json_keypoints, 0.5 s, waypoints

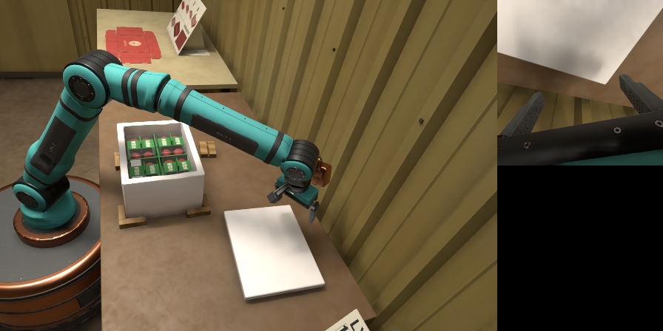R 864 -381 105, 24 12 -96, -58 82 -4, 110. Base. Camera 466 -950 810, 28 71 -65, 96 -23 15
{"arm": {"points": [834.4, -395.4, 220.1, 900.9, -433.9, 107.3, 826.1, -327.8, 101.8]}, "base": [0.0, 0.0, 0.000]}

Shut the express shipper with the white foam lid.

{"arm": {"points": [869.8, -440.2, 216.5, 914.2, -503.1, 103.8, 906.9, -373.3, 103.5]}}
